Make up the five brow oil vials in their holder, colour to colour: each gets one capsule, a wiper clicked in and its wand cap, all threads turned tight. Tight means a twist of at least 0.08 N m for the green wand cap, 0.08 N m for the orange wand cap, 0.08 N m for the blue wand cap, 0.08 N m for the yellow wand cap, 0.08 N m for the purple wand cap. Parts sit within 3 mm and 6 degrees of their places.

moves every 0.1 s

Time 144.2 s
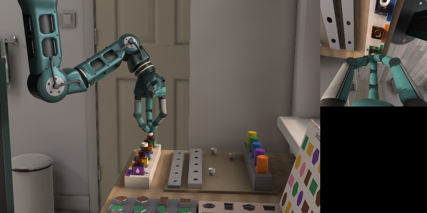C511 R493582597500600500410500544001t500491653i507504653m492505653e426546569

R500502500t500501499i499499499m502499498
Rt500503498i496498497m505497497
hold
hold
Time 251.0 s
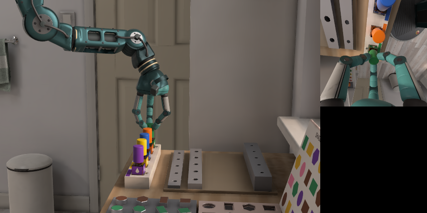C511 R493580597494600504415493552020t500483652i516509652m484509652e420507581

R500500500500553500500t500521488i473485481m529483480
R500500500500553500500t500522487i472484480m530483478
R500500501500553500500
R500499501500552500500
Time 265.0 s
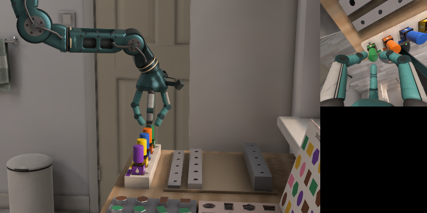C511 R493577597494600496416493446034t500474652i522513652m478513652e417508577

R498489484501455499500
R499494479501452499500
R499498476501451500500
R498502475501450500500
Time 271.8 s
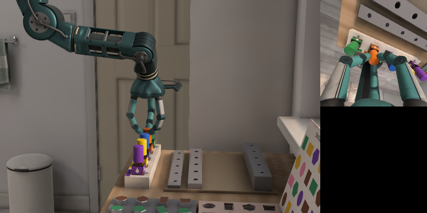C511 R491580582498600497471496404019t500483652i515509651m484509652e425505571

R499501500499552499500m528482480
R499501500500551500500m528482480
R499500500500550500500m527482480
R500500500499545500500m527482480
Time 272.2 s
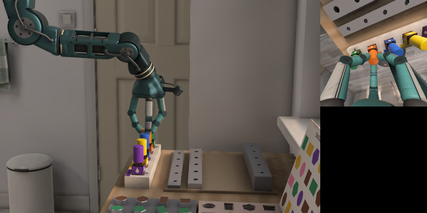C511 R491580582496600499413496451019t500483652i515509651m484510652e414509572

R500500500499538499500m527482480
R500500500499524499500m527481480
Rm527481480
R500500500500502500500m527481480
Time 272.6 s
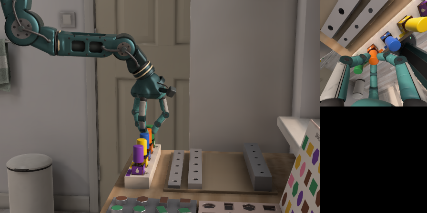C511 R491580582497600499403497477019t500483652i515509651m484509652e411509574

Rm527481480
Rm527481480
Rt500520489i478487486m524484484
Rt500509496i490494495m511493494
R500500500500499501500t500499500i500500501m500500501
Rt500499500i501500500m499500500
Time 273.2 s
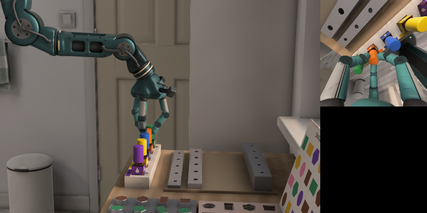C511 R491580582496600499403496477021t500482652i516509652m483510652e412509574

Rt500499500i501501500m499501500
Rt500499499i501501499m499501499
R499499500500498500500t500496499i503502499m497502499
R499499500500488500500t500494500i505503500m496502500
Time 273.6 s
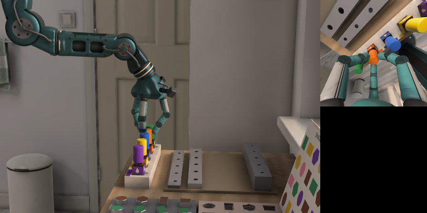C511 R491580582496600499403496476026t500479652i518510651m481511652e412509574

R499500500500475500500i504502501
R500500500500463500500t500498501m499501501
R501500500500455500500
R501500500500450499500
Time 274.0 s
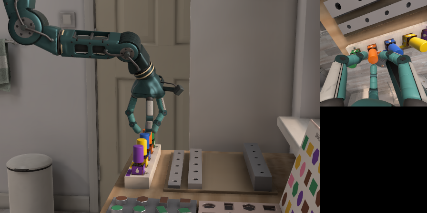C511 R491580582497600497427496432034t500474653i522513652m478513653e415508572

R501500500501448500500
R501500500501448500500
R501500500500448500500i501500500
R500500500500448500500
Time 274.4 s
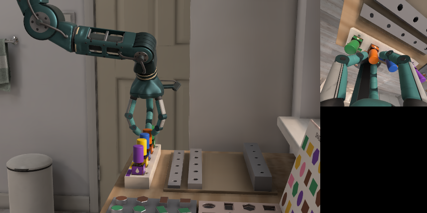C511 R491580582500600496496496400034t500475653i522513652m478513653e427505571

R500499500500448500500
R500499500500448500500
R500500500500447501500
R500500500500447501500
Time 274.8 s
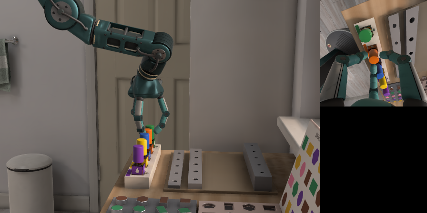C511 R491580582503600497561496421035t500475653i522513652m478513653e440498572

R500500500500448500500
R500500500500448500500
R500499500500448500500
R501499501500448500500
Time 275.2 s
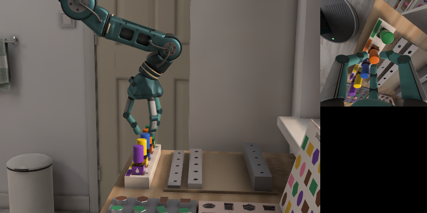C511 R491580582504600500600496497034t500475653i522513652m478513653e447493577

R500500501500448501500
R500500500500448500500
R500500500500448500500
R499500500500448500500
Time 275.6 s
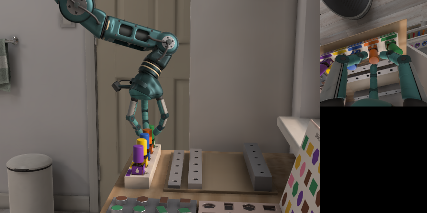C511 R491580582502600503573496569034t500475653i522513652m478513653e443495582

R500500500500448500500
R499500500500448500500
R500500500500448499500
R500501500500448499500
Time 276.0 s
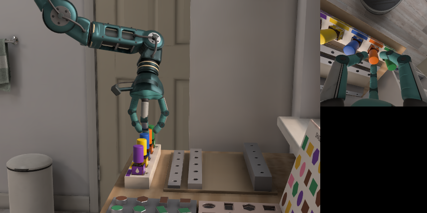C511 R491580582500600504503496600034t500475653i522513652m478513653e431502582

R499500500500448500500
R499500500500448500500
R499500500500449499500
R500500500500449499500
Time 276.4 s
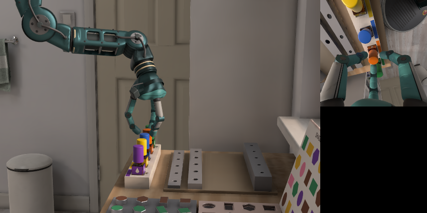C511 R491580582497600503431496573034t500475653i522513652m478513653e418507578

R500500500500450500500
R500500500500454500500
R500500500501460499500
R501500499501473499500
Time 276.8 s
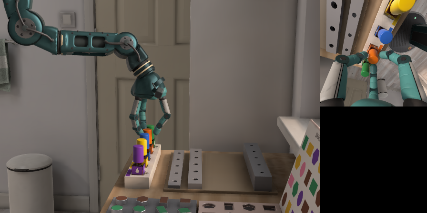C511 R491580583496600501401496513034t500475653i522513652m478513653e412509575

R501500499500488499500
hold
hold
Rt500501500m501500500
Rt500505500i496498500m505497500
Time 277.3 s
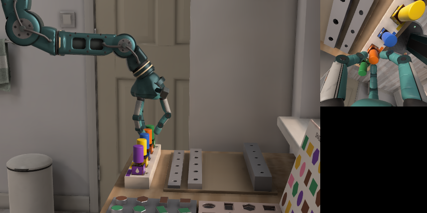C511 R491580582497600500400497502034t500475653i522513652m478513653e411509574

Rt500505500
R499500500500501501500t500505500i496498500m505497500
Rt500505500i496498500m505497500
R500500500t500503500i496498500m505497500
